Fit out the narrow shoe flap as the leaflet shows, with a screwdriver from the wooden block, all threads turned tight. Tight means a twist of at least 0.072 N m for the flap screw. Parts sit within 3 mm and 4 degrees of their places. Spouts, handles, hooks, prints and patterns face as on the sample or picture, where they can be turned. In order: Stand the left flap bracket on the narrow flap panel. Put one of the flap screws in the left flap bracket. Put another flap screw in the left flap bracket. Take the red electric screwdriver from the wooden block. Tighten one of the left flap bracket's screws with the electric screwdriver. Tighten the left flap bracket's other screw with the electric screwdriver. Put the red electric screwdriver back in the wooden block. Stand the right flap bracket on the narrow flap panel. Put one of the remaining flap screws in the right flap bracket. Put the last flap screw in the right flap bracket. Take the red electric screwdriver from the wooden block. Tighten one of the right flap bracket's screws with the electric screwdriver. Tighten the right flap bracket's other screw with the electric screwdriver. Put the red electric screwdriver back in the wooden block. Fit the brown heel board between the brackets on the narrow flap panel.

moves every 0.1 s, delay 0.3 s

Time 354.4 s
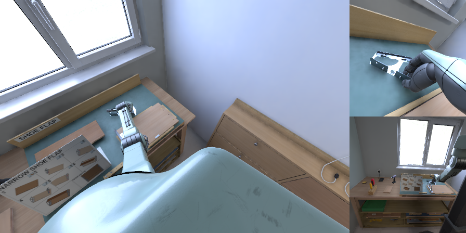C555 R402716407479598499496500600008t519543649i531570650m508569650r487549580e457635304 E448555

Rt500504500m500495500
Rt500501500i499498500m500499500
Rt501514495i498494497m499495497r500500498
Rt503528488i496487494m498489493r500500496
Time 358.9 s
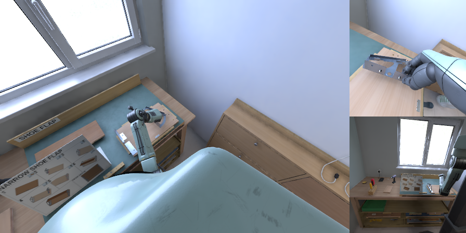C555 R467700378489598515583501555000t522549648i536561649m511564650r486551568e480660269 E448555

R520501487500516499500
R511502493501513500500
R505504497501510500500
R501509499
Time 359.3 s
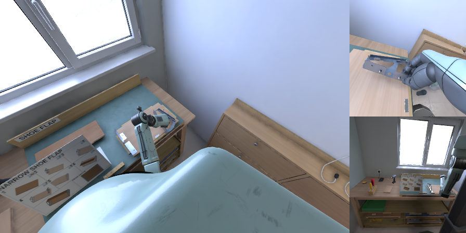C555 R479700370494598519595500531000t522549648i536561649m511564650r486551568e482661266 E448555

R499514499500501500500t503535482i490482491m495482489
R500515499
R500514500
R500514500
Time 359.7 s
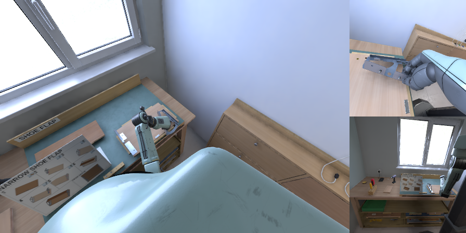C555 R481704369495598520598500522000t522549648i535561649m510564650r486551568e481661266 E448555

R500513500
R500508499
hold
hold
